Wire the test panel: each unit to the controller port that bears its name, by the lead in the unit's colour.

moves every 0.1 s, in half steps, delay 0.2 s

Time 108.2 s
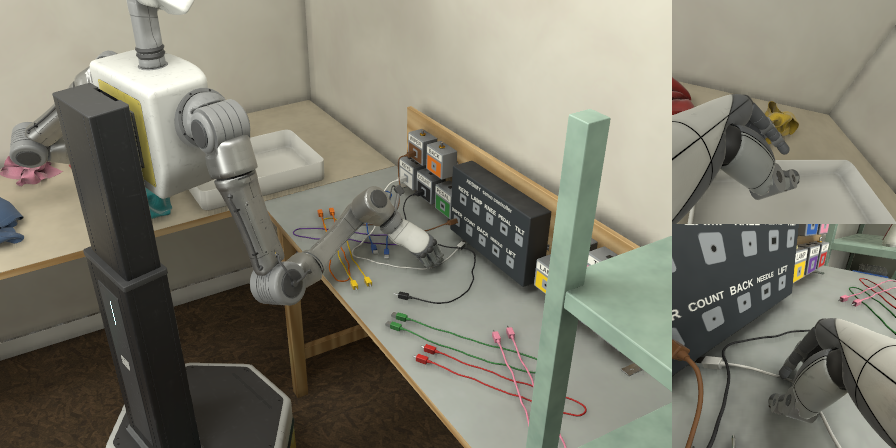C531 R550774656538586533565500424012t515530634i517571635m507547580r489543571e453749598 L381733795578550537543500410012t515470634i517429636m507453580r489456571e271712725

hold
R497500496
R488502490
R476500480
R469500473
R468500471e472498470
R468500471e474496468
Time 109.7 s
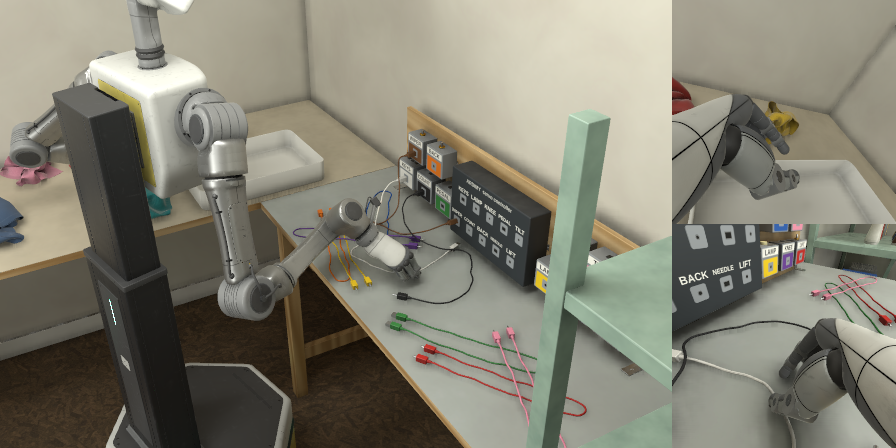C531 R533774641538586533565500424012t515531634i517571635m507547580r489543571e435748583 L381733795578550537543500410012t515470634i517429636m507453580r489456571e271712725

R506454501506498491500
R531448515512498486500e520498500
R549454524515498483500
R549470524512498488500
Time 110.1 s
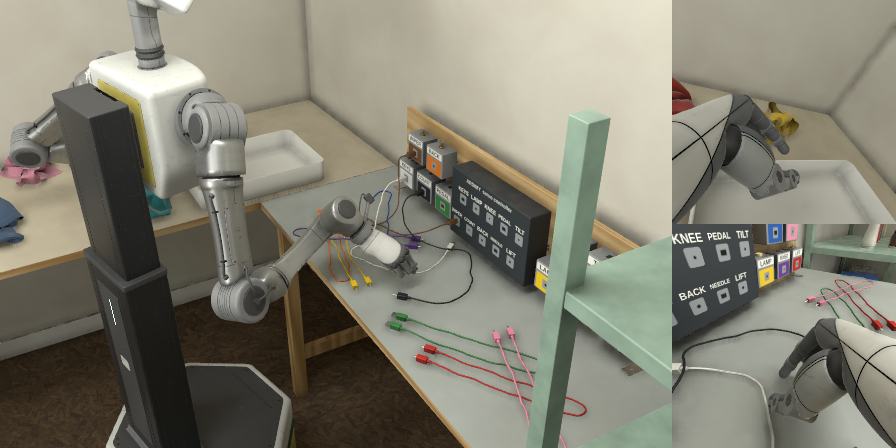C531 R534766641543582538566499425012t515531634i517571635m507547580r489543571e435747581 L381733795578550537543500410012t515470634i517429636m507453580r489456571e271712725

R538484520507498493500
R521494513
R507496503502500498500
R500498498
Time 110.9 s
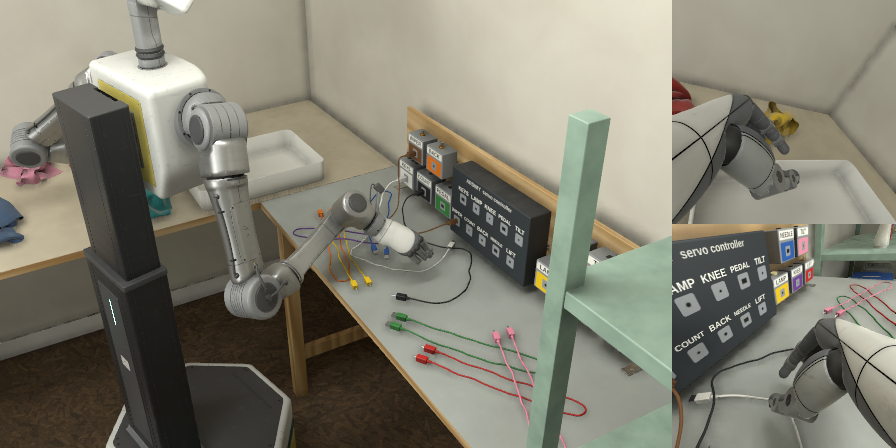C531 R543762646548577543567500426012t515531634i517571635m507547580r489543571e440747584 L381733795578550537543500410012t515470634i517429636m507453580r489456571e271712725

R531504537500496500500e539502524
R546508553500492500500e553502533
R553512560500488500500e557500537
R560514566500480500500e564494531
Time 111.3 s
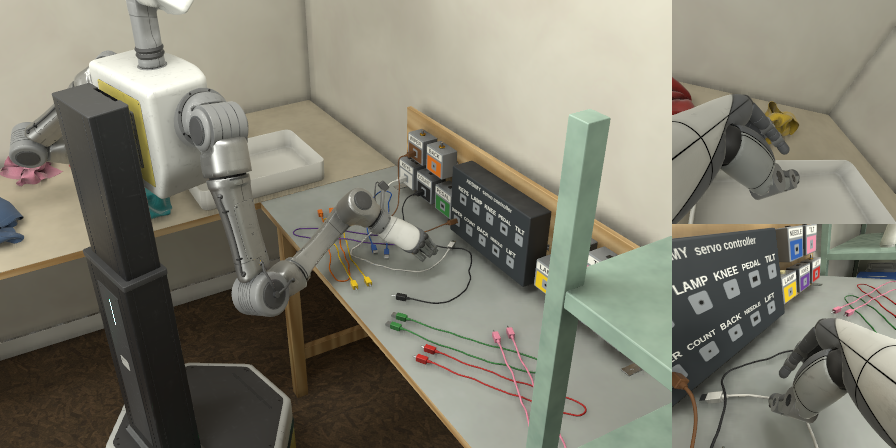C531 R548763653546577544569499428012t515531634i517571635m507547580r489543571e447748589 L381733795578550537543500410012t515470634i517429636m507453580r489456571e271712725

R561516568502474502500e567488525
R553518560502472502500e559484512
R543518545502470500500
R530520529500474500500
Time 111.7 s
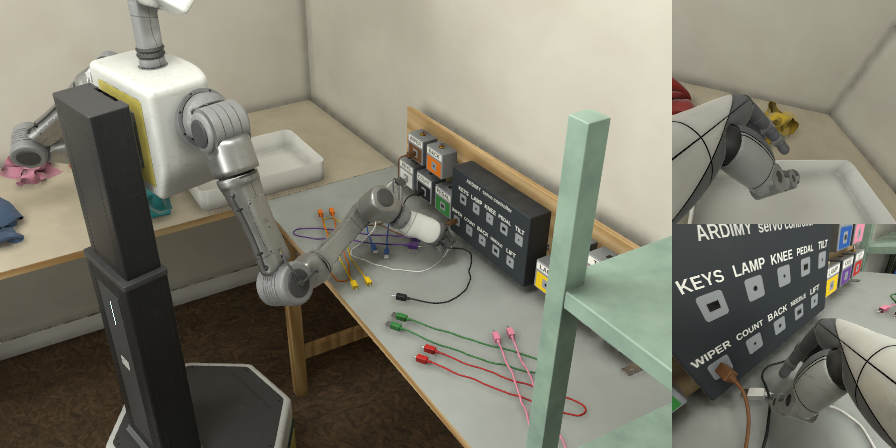C531 R561767668538577552581500441012t515531634i517571635m507547580r489543571e461746594 L381733795578550537543500410012t515470634i517429636m507453580r489456571e271712725

R517522517500480500500
R507526507502488500500
R500524502
R495516493
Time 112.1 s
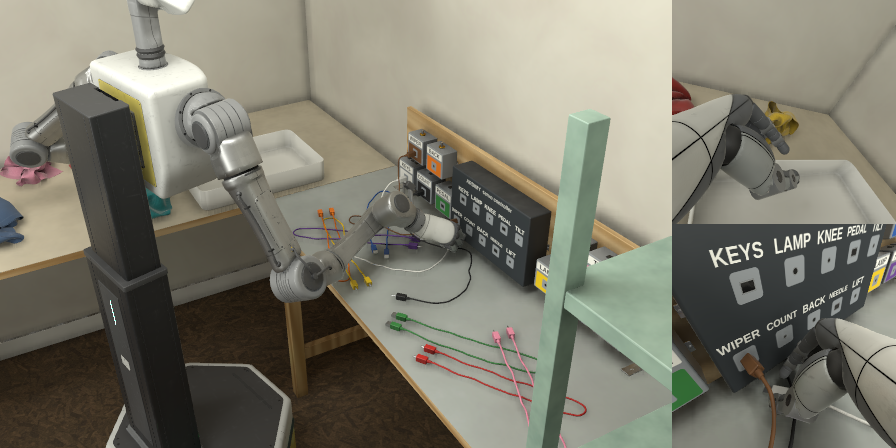C531 R565772673529577557589501453012t515531634i517571635m507547580r489543571e466743593 L381733795578550537543500410012t515470634i517429636m507453580r489456571e271712725

R491508485
R494502487
hold
hold
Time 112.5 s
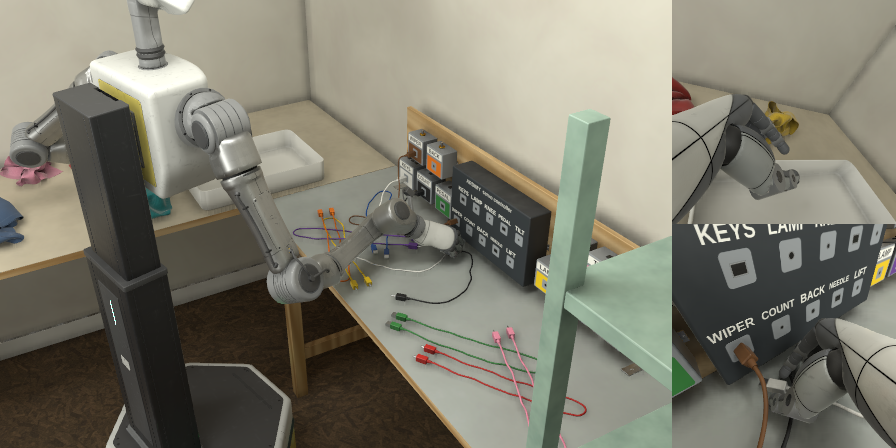C531 R564775671529576557589501454012t515531634i517571635m507547580r489543571e464744592 L381733795578550537543500410012t515470634i517429636m507453580r489456571e271712725

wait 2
Rt500502500i499499500
Rt501504500i500496500
hold
Rt501504500i501496500
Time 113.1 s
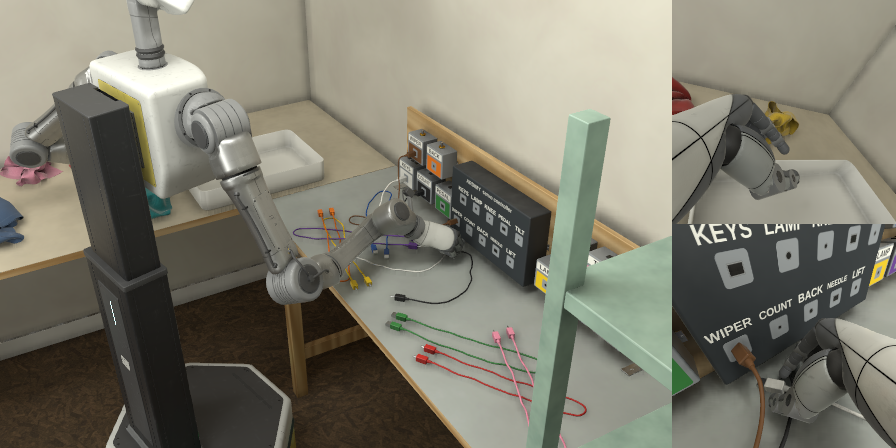C531 R564775671529576558589501454011t515531634i516571635m507547580r489543571e464744592 L381733795578550537543500410012t515470634i517429636m507453580r489456571e271712725

Rt500504500i500496500
Ri500496500
Rt500504500i500496500
Rt501504500
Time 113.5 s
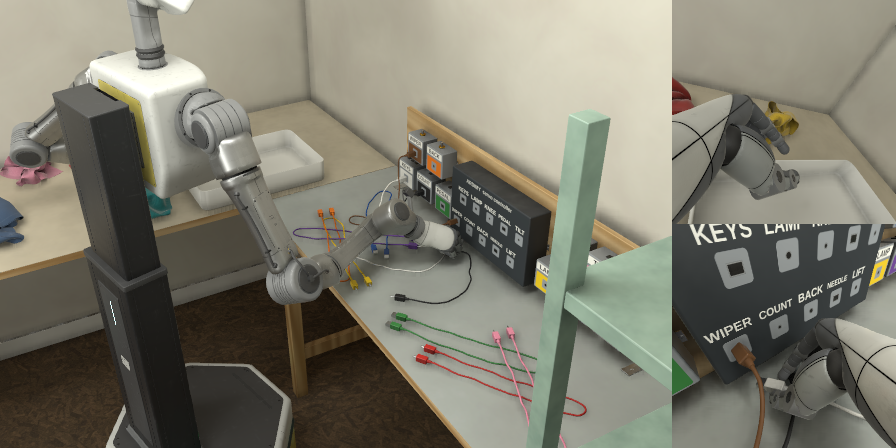C531 R564775671529576557589501454004t516536634i517565635m507547580r489543571e464744592 L381733795578550537543500410012t515470634i517429636m507453580r489456571e271712725

Rt501512496i502489496m500500499r500500499
Rt503527490i505474489m500500497r500500497
Rt505538481i508463480m500500496
Rt505538481r500500497
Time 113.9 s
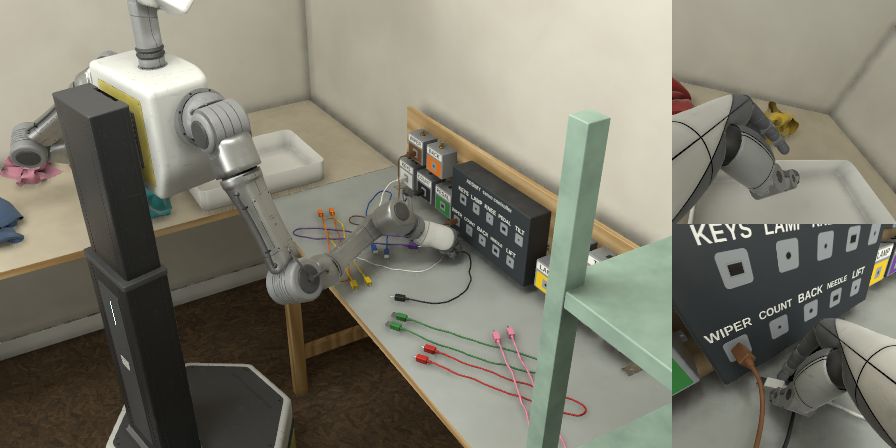C531 R564775671529576557589501454001t516538634i517563635m507547580r489543571e464744592 L381733795578550537543500410012t515470634i517429636m507453580r489456571e271712725

R497494496t504536482i507465481m500500497r500500497
R492478487t503528488i505472487m500500497r500500497e503492481
R484458480500504500500t502521492i504479492m500500497r500500497
R471440475500512500500t502518494i503482493m500500497r500501497
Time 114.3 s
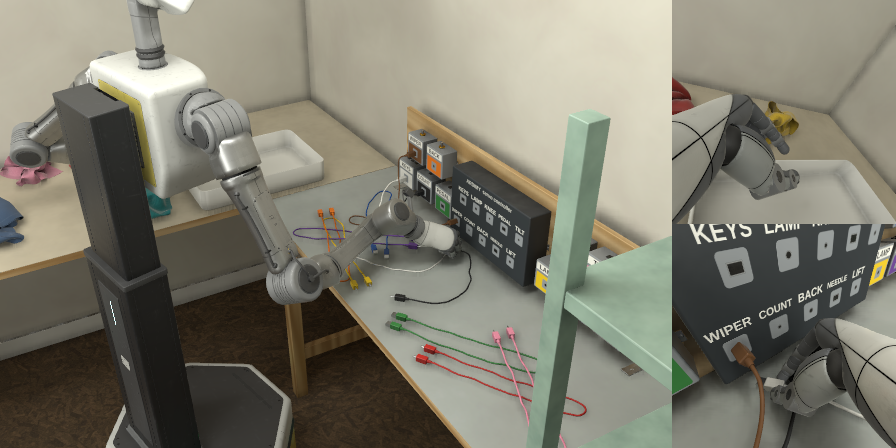C531 R564774670529577557589501454000t517539634i517562635m507547576r489543567e464743591 L381733795578550537543500410012t515470634i517429636m507453580r489456571e271712725

R464428478500520500500t502521492i502478491m500500497r500501497
R463426486498528498500t503526490i502474488m500500497r500501497e488512522
R464432494498532500500t503530487i504470486m500500497e493516542
R469438499500534500500t504533485i507467484m500501497r500501498e498518555
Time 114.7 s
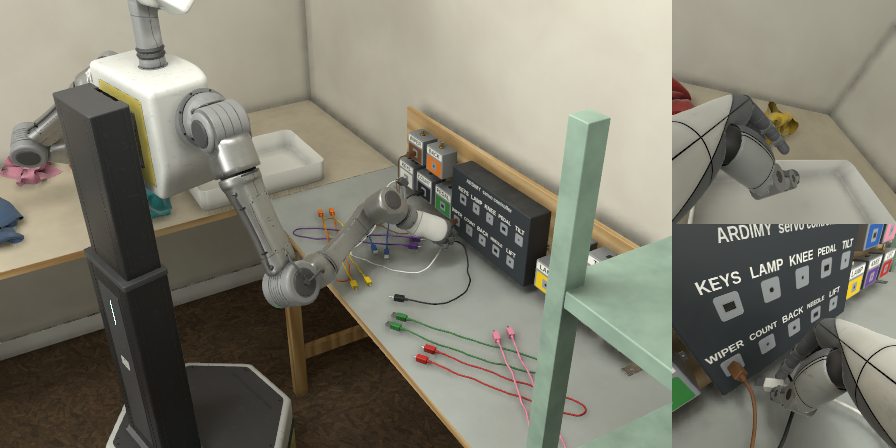C531 R558761666535576554583501444000t517539634i517563636m507547572r489544563e461744591 L381733795578550537543500410012t515470634i517429636m507453580r489456571e271712725

R476442500500536500500t505536482i507464480e506516566
R484446503498536500500t505538481i508462479m500501498r500502499e515510573
R491448506500536500500t505538481e524504577
R501454508500536500500t505538481e530500580
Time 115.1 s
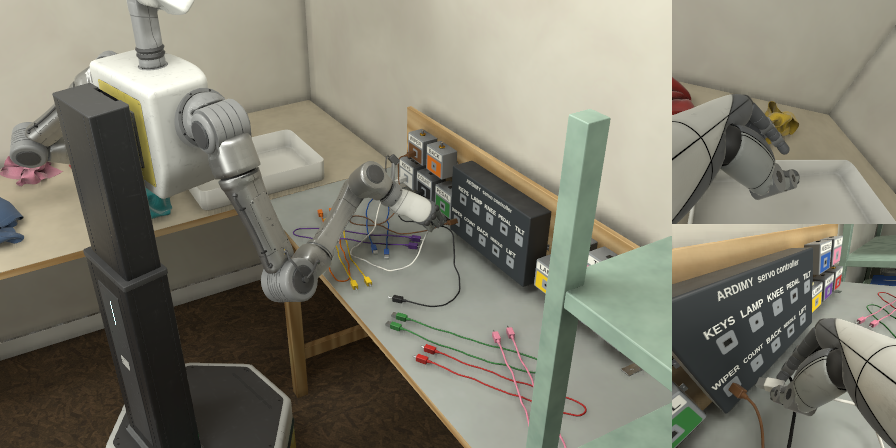C531 R553748665548577543566500425000t517539634i517562636m507548568r489546560e461748603 L381733795578550537543500410012t515470634i517429636m507453580r489456571e271712725

R512464512500534500500t505538481i508462479e536494579
R528476519498530502500t505538481e536488579
R538488522498522500500t505537482i508463480e526488577
R538500520500510500500t504530487i506470486e510492557
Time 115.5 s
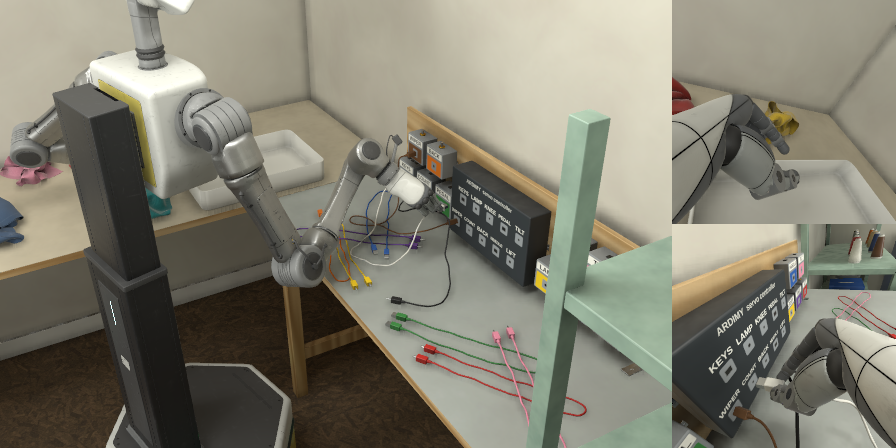C531 R554740666557577530546500411000t517539634i517563636m507548567r489547560e468747619 L381733795578550537543500410012t515470634i517429636m507453580r489456571e271712725

R526504512t504533484i507467483e506496532
R511500504t505537482i508463480
R502500500t505537482
Rt504530487i506470486m500501499r500500499
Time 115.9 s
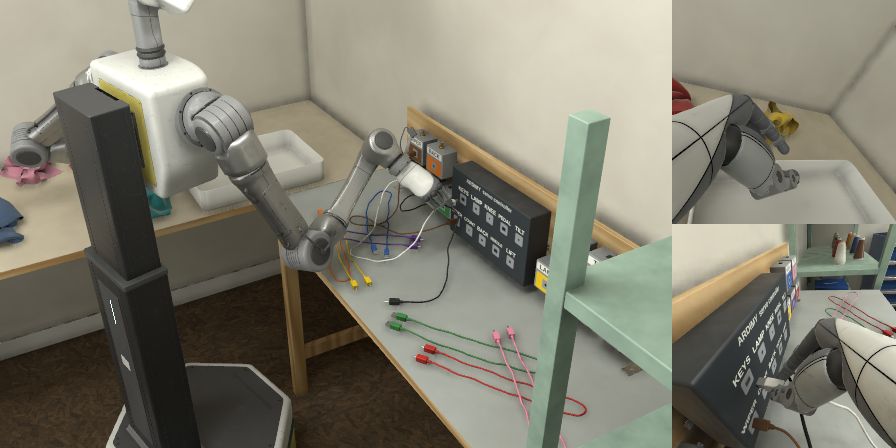C531 R561740670559577525539500408000t517539634i517563636m507548567r489547560e470746627 L381733795578550537543500410012t515470634i517429636m507453580r489456571e271712725

Rt502522492i504478491
Rt502519494i504480493
Rt502519493
Rt502520493m500500501r500500501
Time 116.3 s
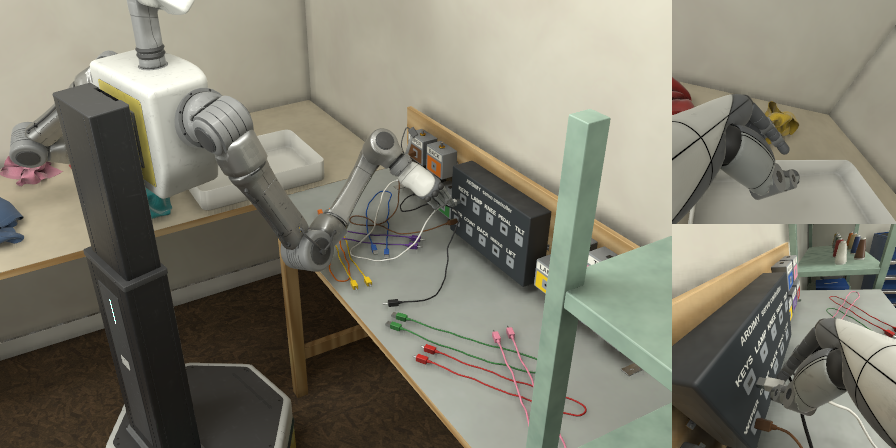C531 R562740670559577525540500408001t517539634i517563636m507549567r489547559e470746627 L381733795578550537543500410012t515470634i517429636m507453580r489456571e271712725

Rt502520493i501479492
Rt502520493
Rt502520493
Rt502520493
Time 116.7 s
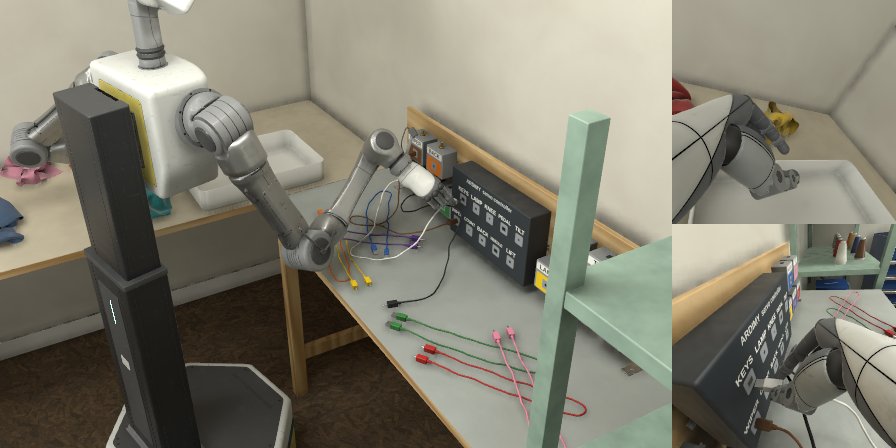C531 R562740670559577525540500408001t517539635i519563637m507549567r489547560e470746627 L381733795578550537543500410012t515470634i517429636m507453580r489456571e271712725

Rt502520493
Rt502520493
Rt502520493
Rt502520493
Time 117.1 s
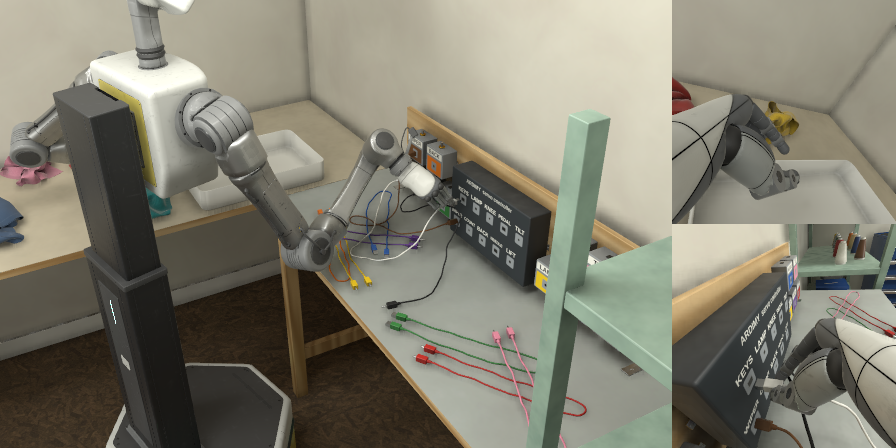C531 R562740670559577525540500408001t517539635i519563636m507549567r489547560e470746627 L381733795578550537543500410012t515470634i517429636m507453580r489456571e271712725

Rt502520493
Rt502520493
Rt502520493
Rt502520493
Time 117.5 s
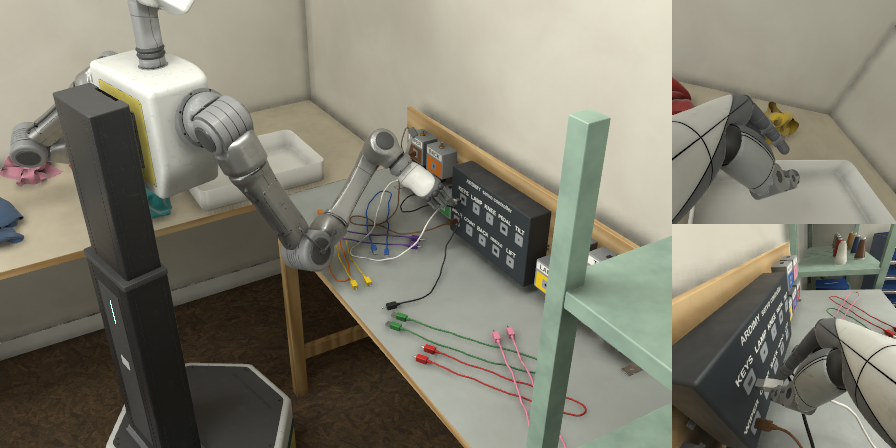C531 R562740670559577525540500408001t517539635i519563636m507549567r489547560e470746627 L381733795578550537543500410012t515470634i517429636m507453580r489456571e271712725

Rt502520493
Rt502520493
Rt502520493
R506498501494500501500t502520493
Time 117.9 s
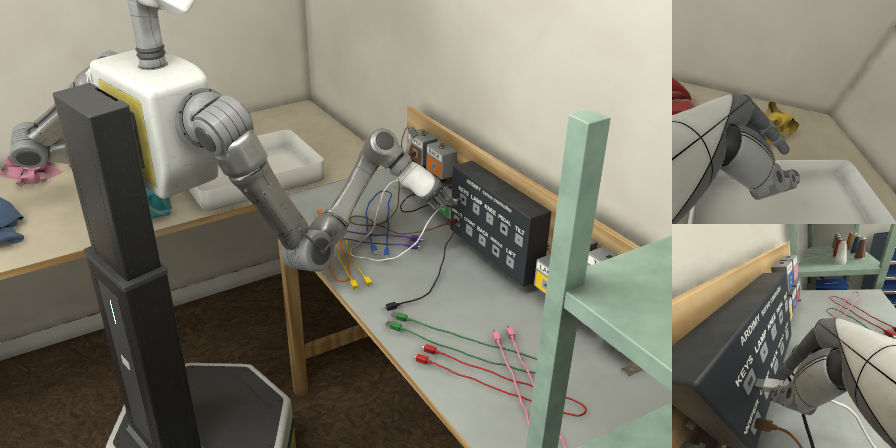C531 R562740670559577525540500408001t517539635i519563636m507549567r489547560e470746627 L381733795578550537543500410012t515470634i517429636m507453580r489456571e271712725

R515498505490498502500t502520493
R517498507t502520493
R517500507498498500500t502520493
Rt502522492i502477491
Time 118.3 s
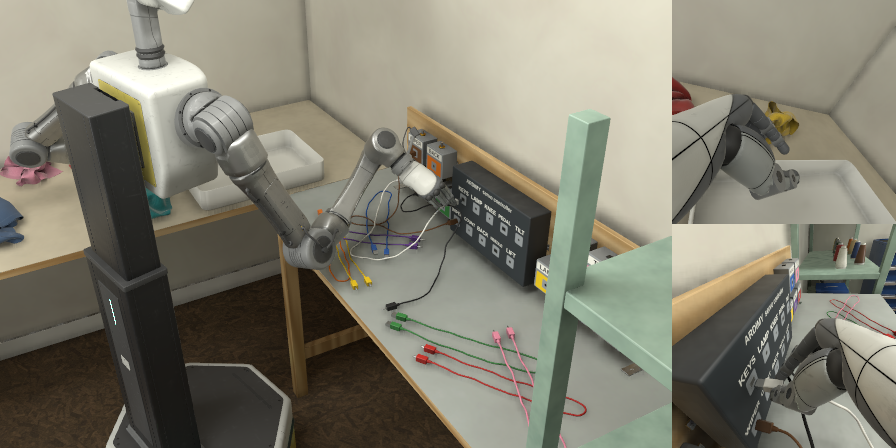C531 R564740671558578523540496409001t517539635i519563636m507549567r489547560e472744629 L381733795578550537543500410012t515470634i517429636m507453580r489456571e271712725

R509500503t503526490i504473488m500499500
Rt504530488i506470486
R504500499t504533485i507467483
Rt505537482i508463480
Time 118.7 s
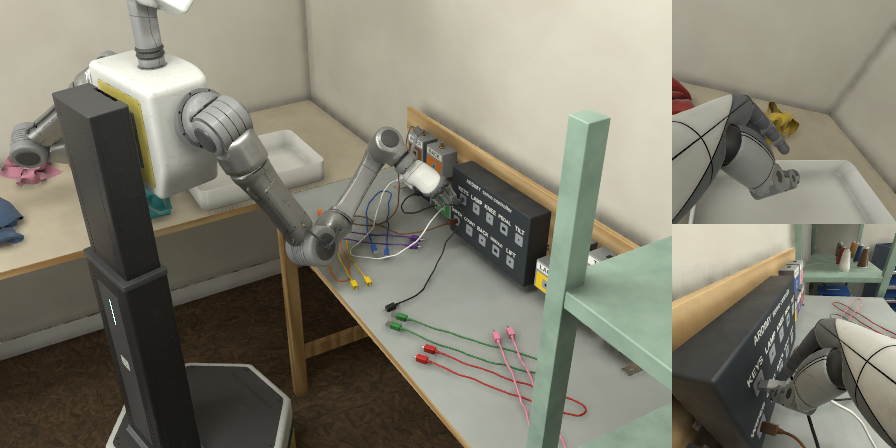C531 R565740672558579522541496409001t517539635i517563636m507549567r489547560e473744629 L381733795578550537543500410012t515470634i517429636m507453580r489456571e271712725

Rt505538481i508462479
R495500497t505540480i508461478
R482500489t505540480
R475500486t505537482i508463480
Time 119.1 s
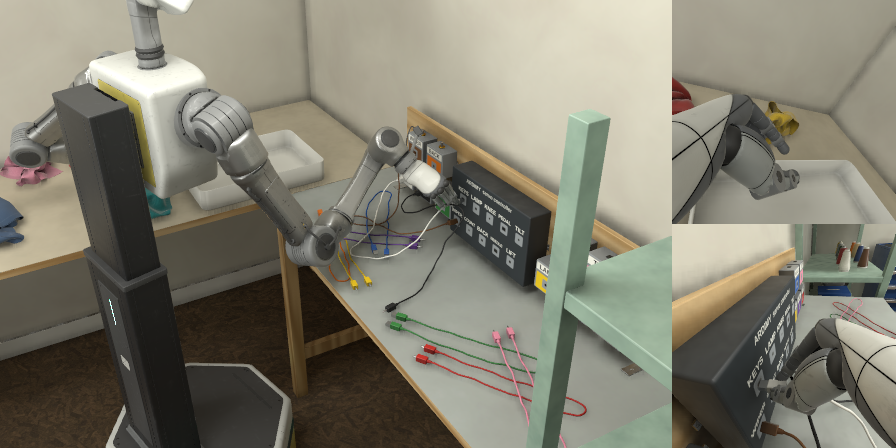C531 R564740672558579523541496409000t517539635i517562636m507548567r489547560e473744629 L381733795578550537543500410012t515470634i517429636m507453580r489456571e271712725

R482498489t503530487i505470486m500501499r500500499
Rt502522492i504478491
Rt502520493i503479492
Rt502521493
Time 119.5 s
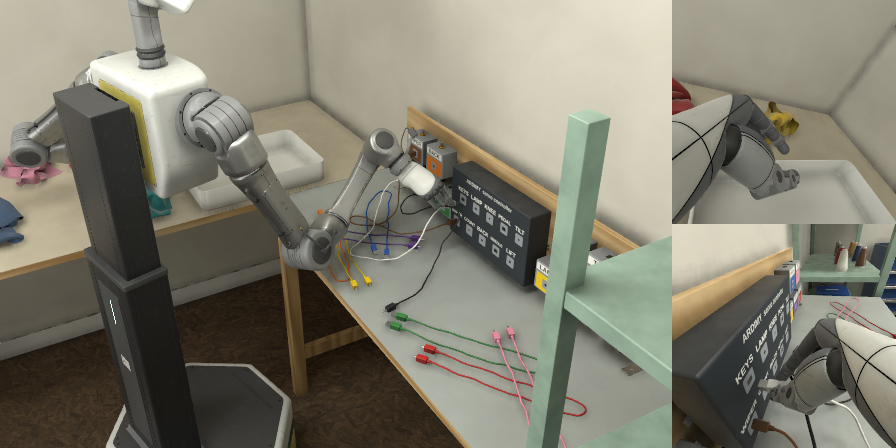C531 R561740670558578523541496409001t517539635i519563636m507549567r489547559e470745627 L381733795578550537543500410012t515470634i517429636m507453580r489456571e271712725

Rt502521493m500499501r500500501
Rt502521493
R499498496t502521493
R502498498500502498500t502521492
R509496503498510498500t502521492
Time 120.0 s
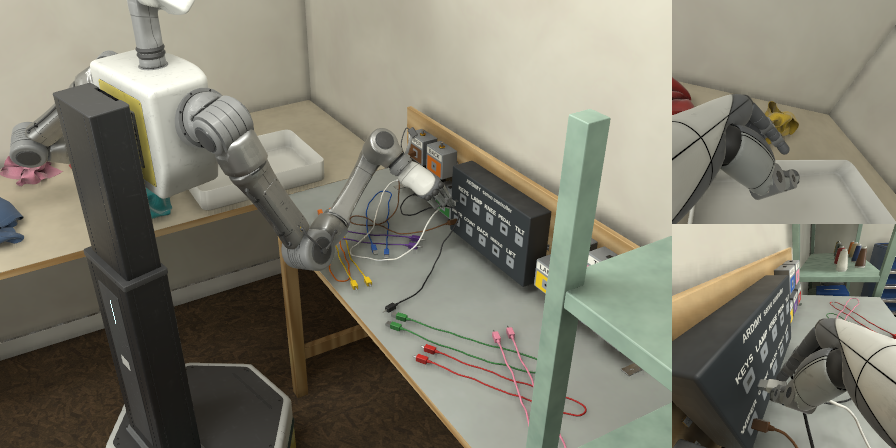C531 R561740670558579523541496409001t516538635i517563636m508548567r489547560e470745627 L381733795578550537543500410012t515470634i517429636m507453580r489456571e271712725

R516496507498514498500t502521492
R514496508500510500500t502521493e503494538
R509498505t502521493e495498529
R504498501t502521493e497500515
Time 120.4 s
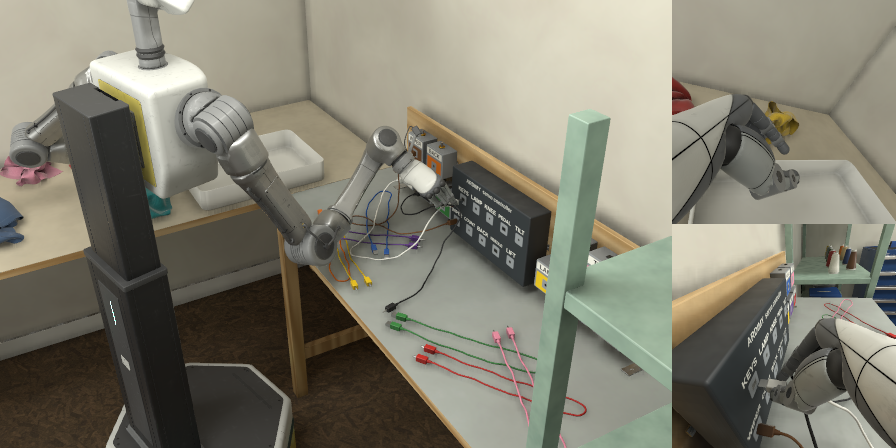C531 R564739671560578518534495406001t517539635i517563636m508548567r489547560e472744633 L381733795578550537543500410012t515470634i517429636m507453580r489456571e271712725

Rt502521492
R504500497t502521492
R506500499t502521492
R506500501t503523491i505476490
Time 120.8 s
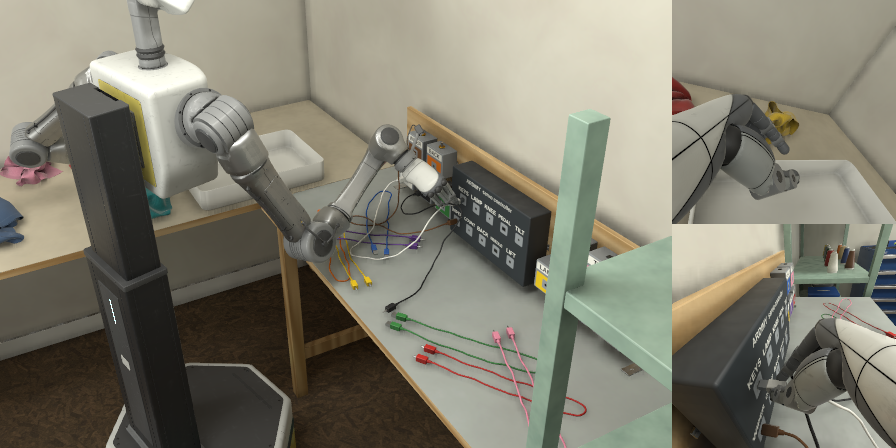C531 R565739672560578518534495406001t516539635i517563636m508548567r489547560e471744635 L381733795578550537543500410012t515470634i517429636m507453580r489456571e271712725

R506500501t503523492
Rt503527489i505473488
Rt504531487i506469486
R504500497t504534485i507466483
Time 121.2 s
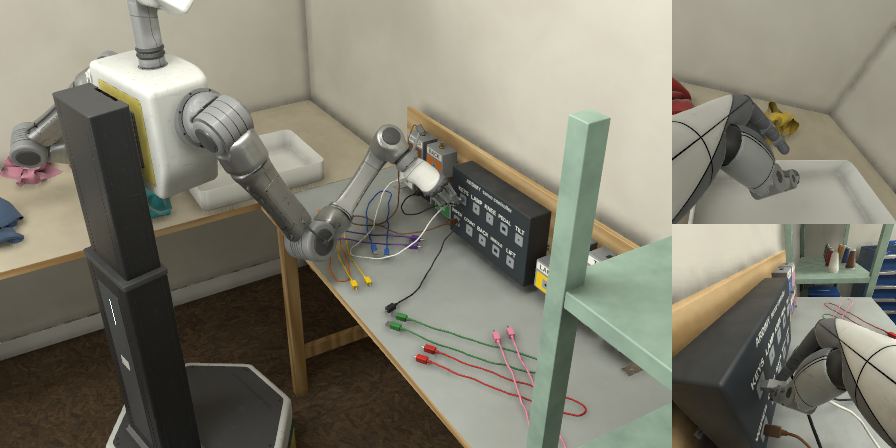C531 R566739672560578518534495406001t517539635i517563636m507548567r489547560e472744635 L381733795578550537543500410012t515470634i517429636m507453580r489456571e271712725

Rt505537482i507463480
R504500499t505541479i508459477
R507502503t506542478i509459476
R509504505t506541478
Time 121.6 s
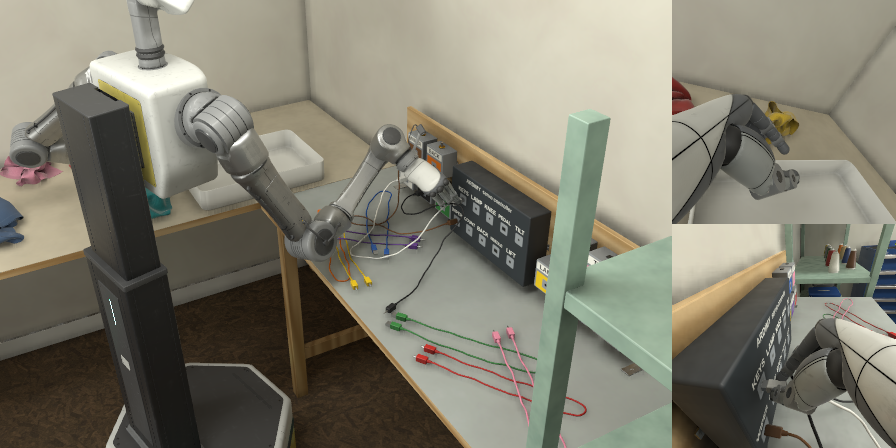C531 R566739673560578518534495406000t517539635i517562636m507548567r489547560e472744635 L381733795578550537543500410012t515470634i517429636m507453580r489456571e271712725

R509504506t506541479
Rt506541479
R511506502t505541479
R513506502t505540479
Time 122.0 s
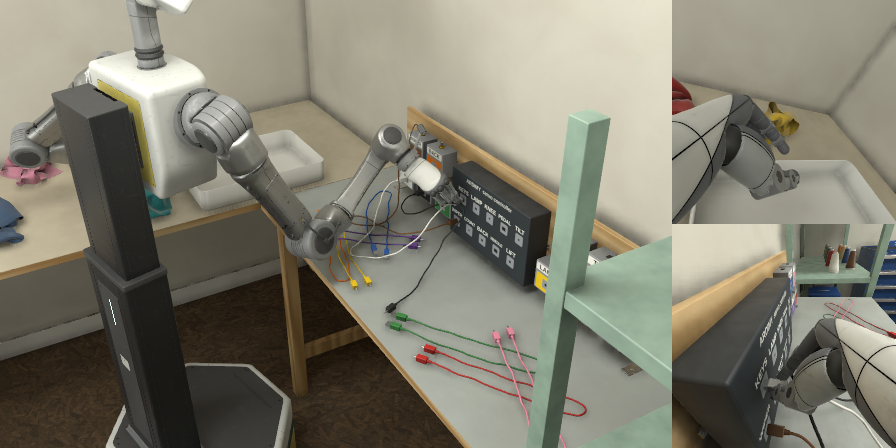C531 R566739673560578517534495406000t517540634i517563636m507548567r489547560e472743636 L381733795578550537543500410012t515470634i517429636m507453580r489456571e271712725

R515504503t505540479
R515504505t505540479
R513506504t505540479
Rt505540479
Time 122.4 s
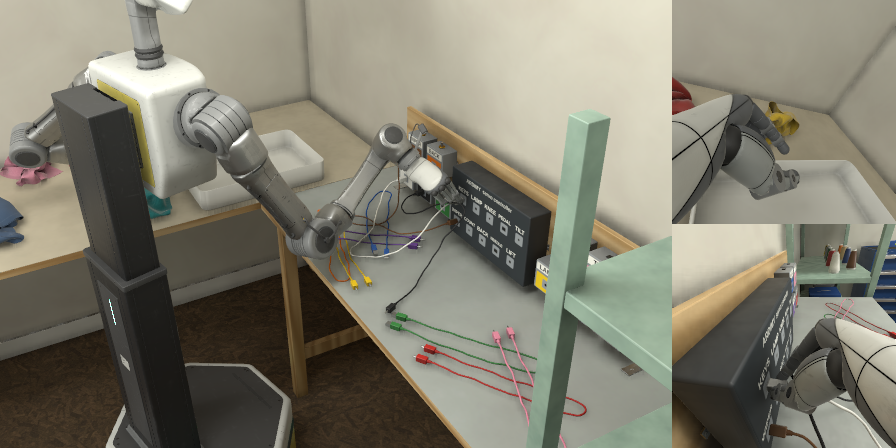C531 R567739674560578517534495406000t517540634i517563636m507548568r489547560e473743637 L381733795578550537543500410012t515470634i517429636m507453580r489456571e271712725

R504504497t505540479
R497502494t505540479
R497502494500500500500t505540479
Rt505540479
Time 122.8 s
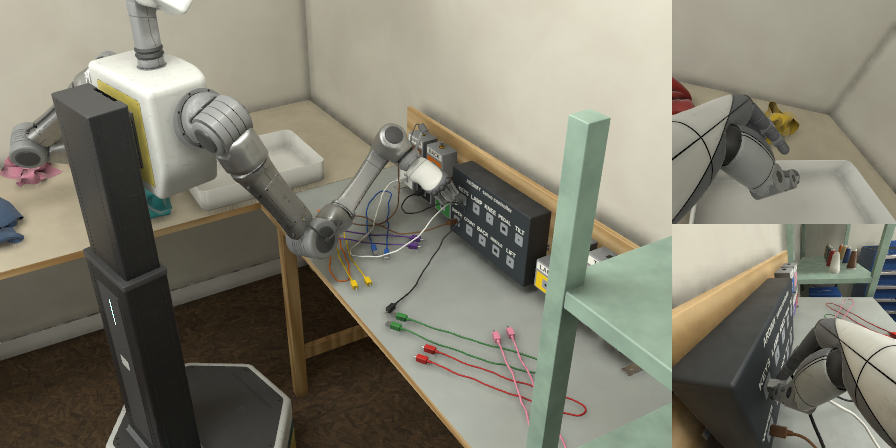C531 R567739674560578518534495406000t517540634i517563636m507548568r489547560e473743636 L381733795578550537543500410012t515470634i517429636m507453580r489456571e271712725

Rt505540479
Rt505540479
Rt505540480i509459477 L505498493500502500500
R499502496t503528487i506470485m499500502r500498503 L523500480500510502500
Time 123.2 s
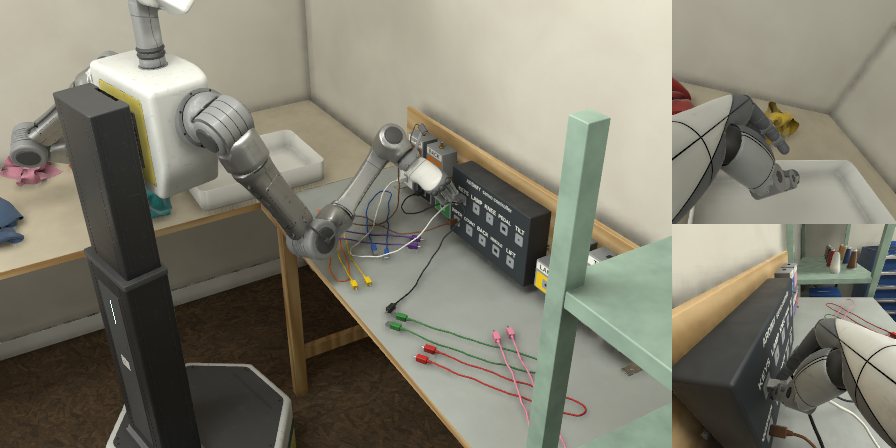C531 R567739674560578517534495406000t517540634i517563636m507548568r489547560e473743636 L381733795578550537543500410012t515470634i517429636m507453580r489456571e271712725

Rt500506497i502492496m499499505r500499505 L545502466498520502500e510506525
R502502498t499492500i500506499m499499511r500497508 L561502455499528504500e512500543
Rt499491500i499508500m500499506r500499506 L566502450499534504500e512494555
Rt498491500i498508500r500499505 L565502452499538504500e510488559
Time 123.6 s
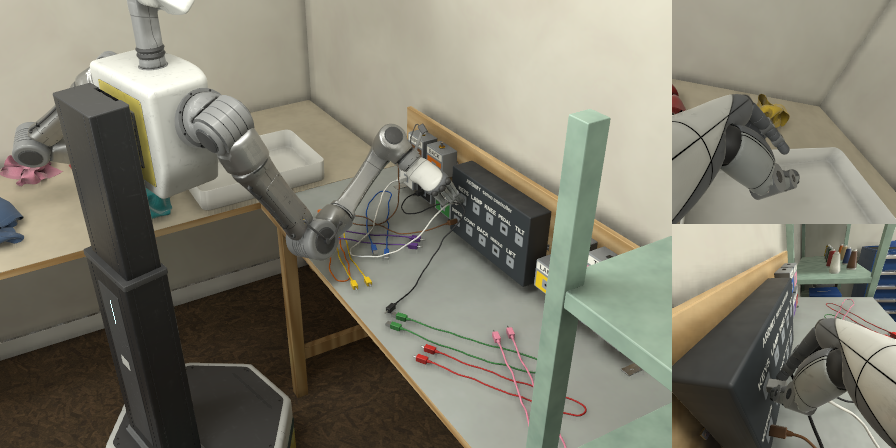C531 R567739673560578517534495406002t516537634i518564635m507547573r489545566e473743636 L390734789581552527531500405012t515470634i517429636m507453580r489456571e273713730

R493496495t499496500m500500502r500500503 L561504455499540506500e511482565
R479480487500496500500i500501500m500499503 L556502460499540506500e514476571
R464470480502488498500t500501500m500500502 L554502462499540506500e517476574
R453470474504478497500i500499500m500500502 L552502462499540504500e521474575
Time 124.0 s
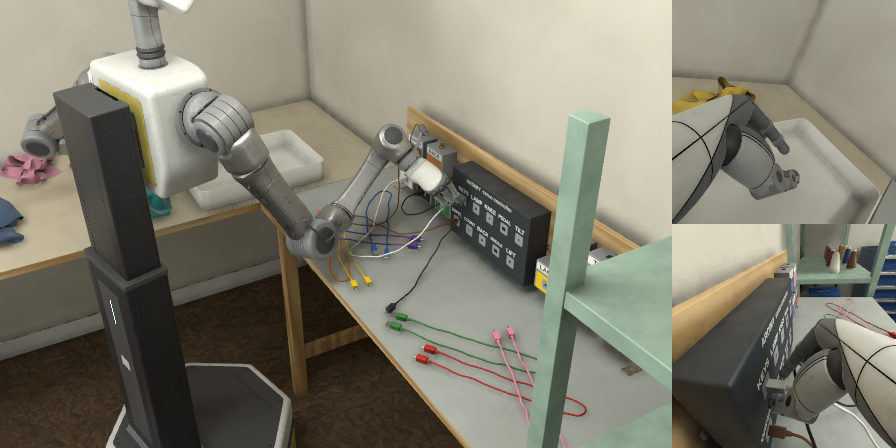C531 R566738673560578518535495406014t515530634i516572635m507547578r489544571e472743635 L403735779583555503504500400012t515470634i517429636m507453580r489456571e276710743

R448478471506468497500 L550500463501540504500e526470579
R445490467505464495500 L549500465501540506500
R441500464507464495500e443522408 L549500467501540506500
R434508461508464497500e431516398 L549500467501540506500
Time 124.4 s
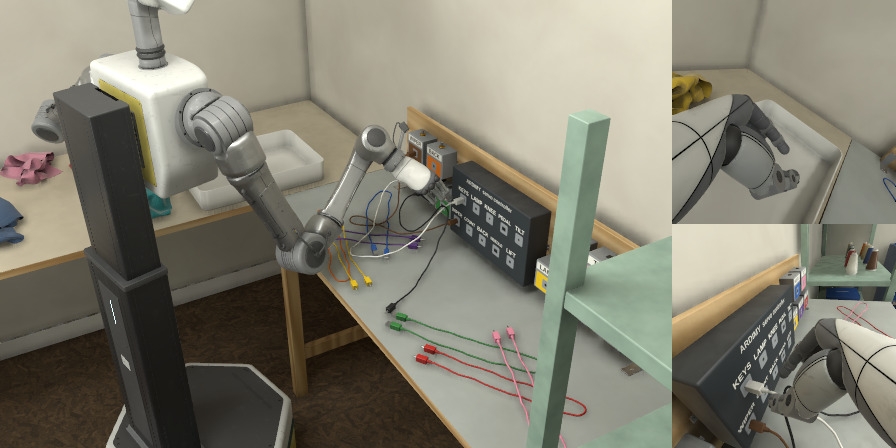C531 R555733668556576533554496416012t515530634i516571636m507547580r489544571e463749622 L414736770579558480475500403012t515470634i517429636m507453580r489456571e281705758

R425518456508464497500e416512393 L547500467503540506500
R419528453506468497500e401506389 L547500467503538506500
R412536453506472499500e391496391 L547502469503538506500
R412542453506478499500e385484399 L547500469503540506500
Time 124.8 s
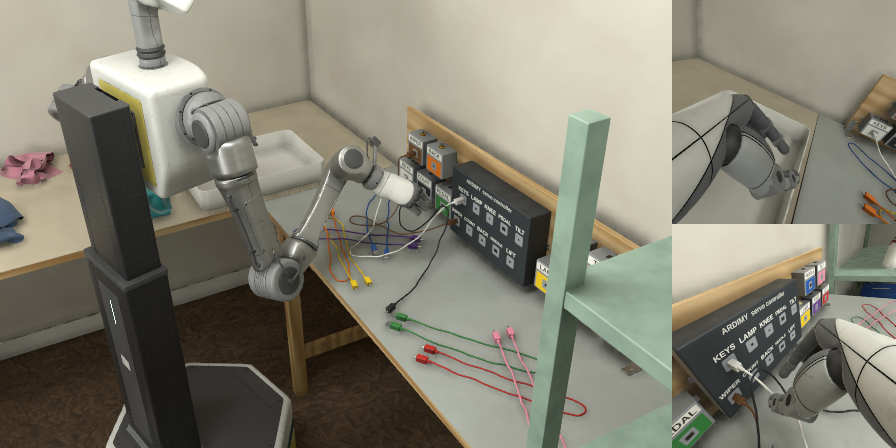C531 R539737660548573549573498432012t515530634i516571636m507547580r489544571e446751600 L424737763568562460449500414012t515470634i517429636m507453580r489456571e291700774

R419544455504484499500e385476411 L547500469503540504500
R431540464502490500500e401476436 L547500469503538504500
R446532473502494500500 L549500469505538505500
R473518484 L549502469505540505500
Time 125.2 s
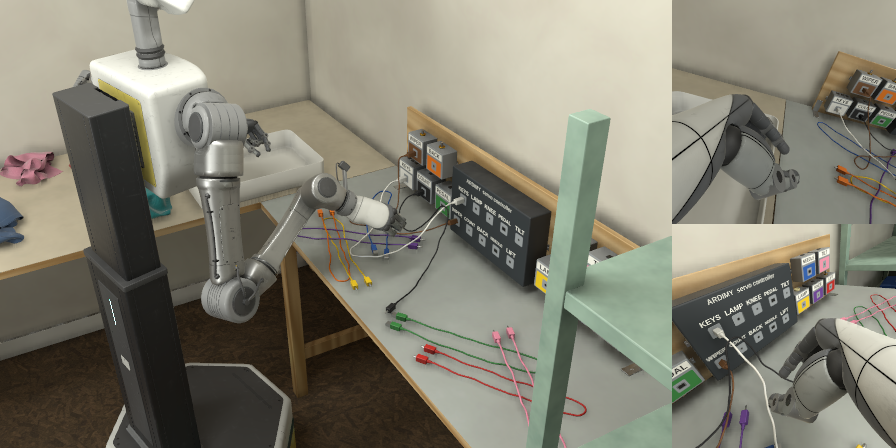C531 R521746651542571557581499442012t515530634i516571636m507547580r489544571e422747581 L434738755552565445427500431012t515470634i517429636m507453580r489456571e305694787

R493506493 L549500467505540503500
L551500465505538503500
L553500464505538503500
L552500462507540503500
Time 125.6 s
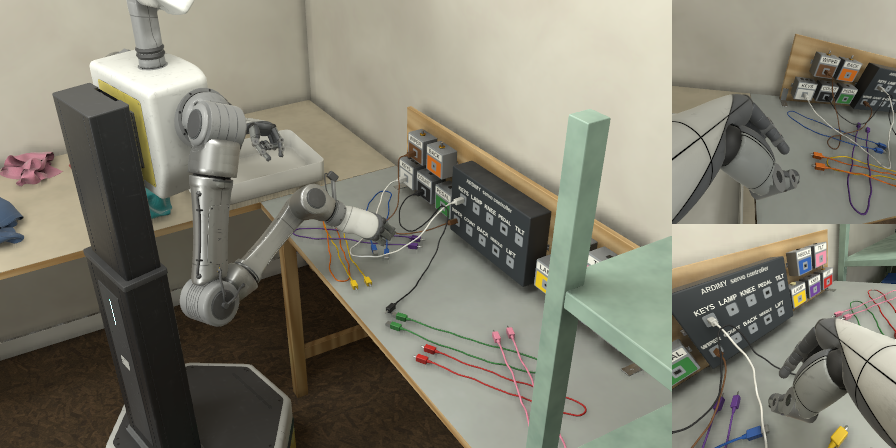C531 R518748650541571558582499443012t515530634i516571636m507547580r489544571e416746579 L444739748533568435411500455012t515470634i517429636m507453580r489456571e324687799

L552500462506540501500
L554500462506538501500
L558500459506538501500
L559500457506538501500
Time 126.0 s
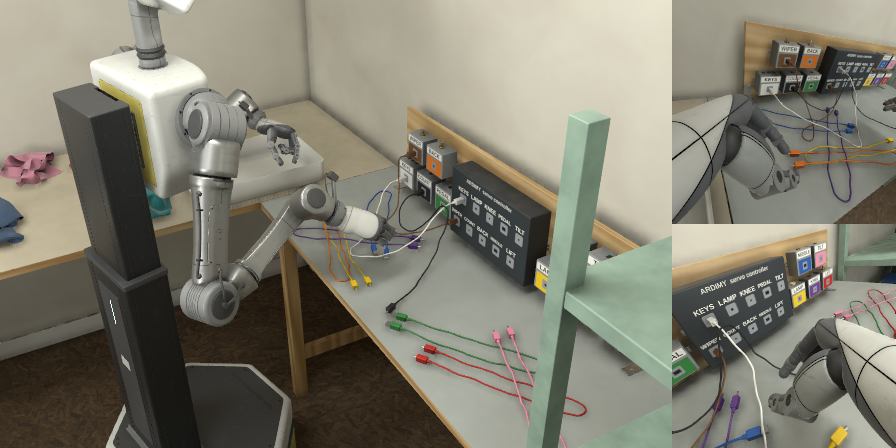C531 R518748649541571558582499443012t515530634i516571636m507547580r489544571e416746579 L455740740513571430402500482012t515470634i517429636m507453580r489456571e349676807

L561500455506538501500
L563500452508536501500
L568502449508536501500
R498498498 L573502442508538499500e661436437
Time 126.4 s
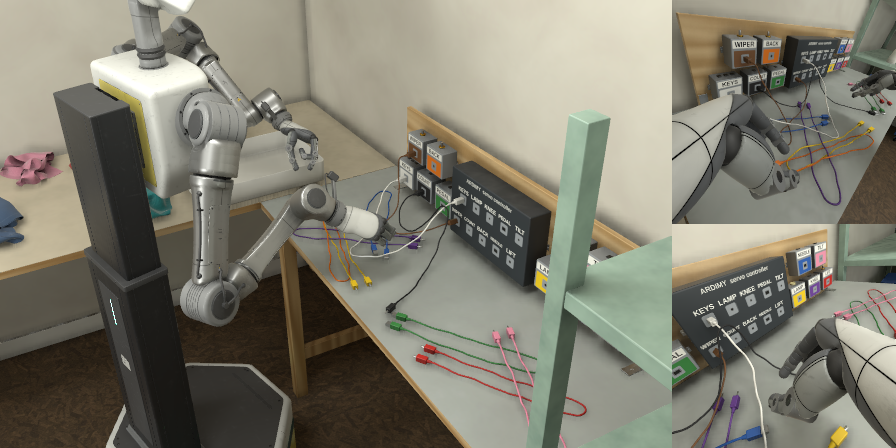C531 R518748649541571558582499443012t515530634i516571636m507547580r489544571e416745579 L467741731493574433401500510012t515470634i517429636m507453580r489456571e380660806

L577502440506534499500
L564502448504522499500
L548500461502510498500
L521500480502504498500
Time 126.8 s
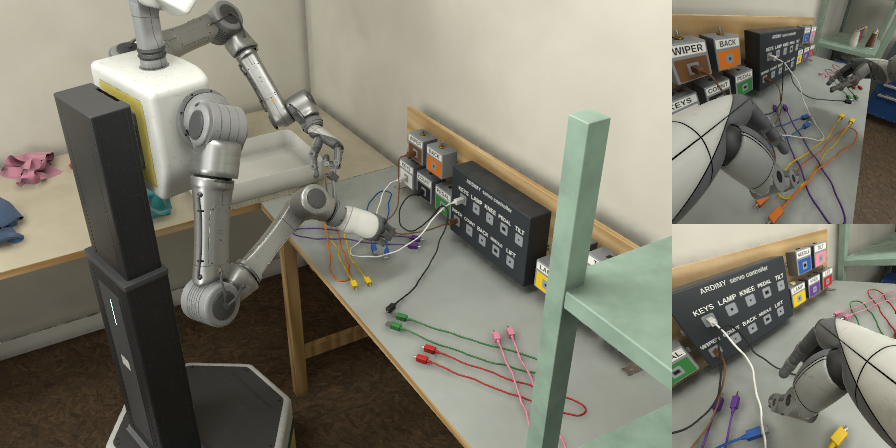C531 R518748649541571558582499443012t515530634i516571636m507547580r489544571e416746579 L482742719478576439406499533012t515470634i517429636m507453580r489456571e410650792

L503498493
hold
hold
hold
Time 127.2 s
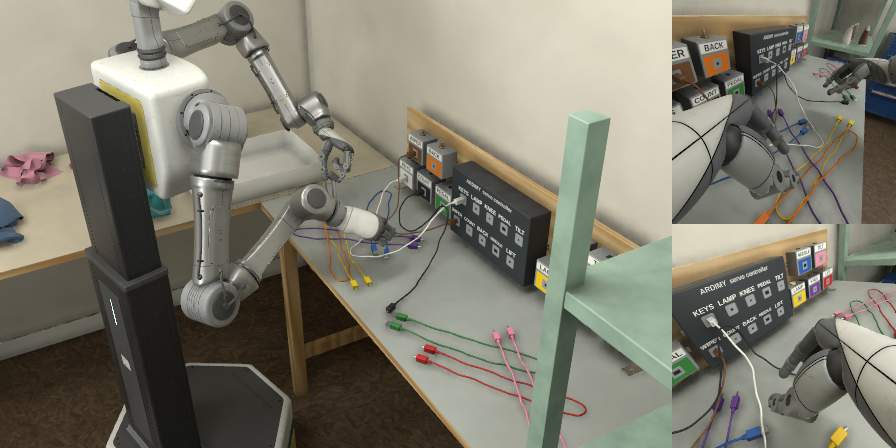C531 R518748649541571558582499443012t515530634i516571636m507547580r489544571e416746579 L485742717477577440406500535012t515470634i517429636m507453580r489456571e414650789

hold
L498498500 B500497499
B499488494
B497476489
B495465483
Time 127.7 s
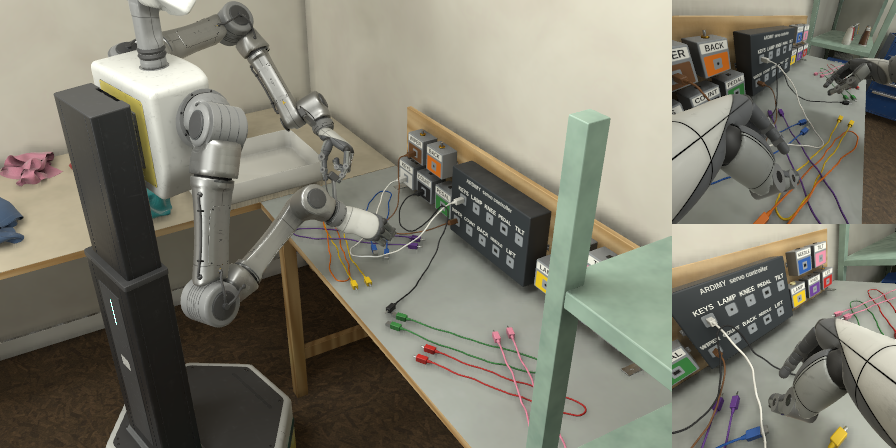C531 R518748649541571558582499443012t515530634i516571636m507547580r489544571e417746577 L486742716477577440406500535012t515470634i517429636m507453580r489456571e416650787

B493455479
B492447475
B491441472
B490437469
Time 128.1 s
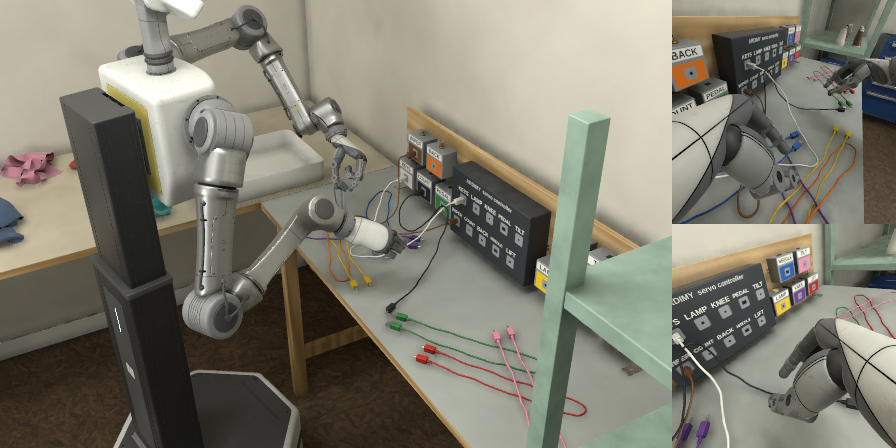C531 R527748627544571555579499438012t515530634i516571636m507547580r489544571e422746558 L498742696474577441408500540012t515470634i517429636m507453580r489456571e434650769

B490436469
B490436469
B491439470
B492445473
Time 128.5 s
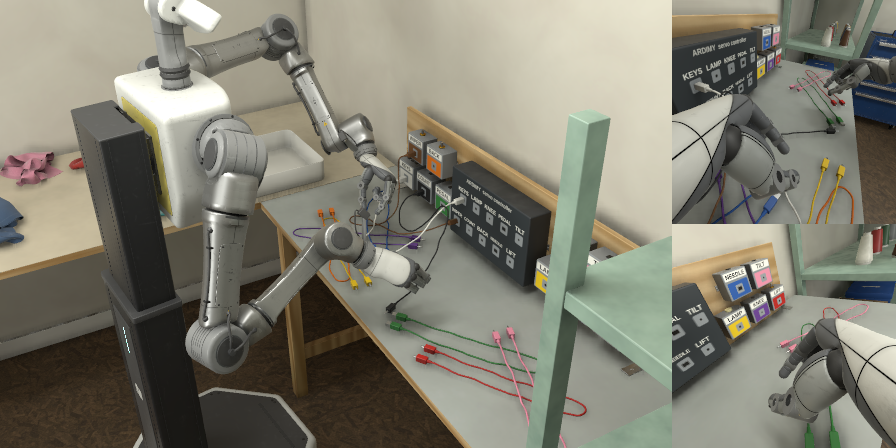C531 R537748589549571551573499431012t515530634i516571636m507547580r489544571e427746531 L515742661469577444413500548012t515470634i517429636m507453580r489456571e458650739

B493452477
B494461482
B496472487
B498484492
